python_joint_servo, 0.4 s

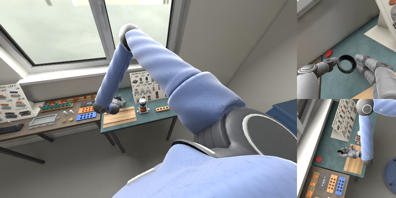R joints 100 9 -142 111 -82 -55 -1, 816 -182 74, 79 -34 -52, -60 -62 -51, 50, tips 0 -37 176, 15 34 177, -15 37 178. Torso joints 660. Head -35 46. Camera 123 -49 757, 57 -39 -72, -57 -82 0
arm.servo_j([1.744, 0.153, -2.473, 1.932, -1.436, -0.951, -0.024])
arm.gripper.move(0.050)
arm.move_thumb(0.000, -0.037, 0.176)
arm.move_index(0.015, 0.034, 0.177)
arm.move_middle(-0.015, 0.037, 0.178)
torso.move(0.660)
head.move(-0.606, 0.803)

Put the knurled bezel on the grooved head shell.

arm.servo_j([1.691, 0.240, -2.360, 1.893, -1.463, -1.002, 0.639])
arm.gripper.move(0.035)
arm.move_thumb(0.000, -0.034, 0.176)
arm.move_middle(-0.015, 0.033, 0.177)
head.move(-0.604, 0.803)
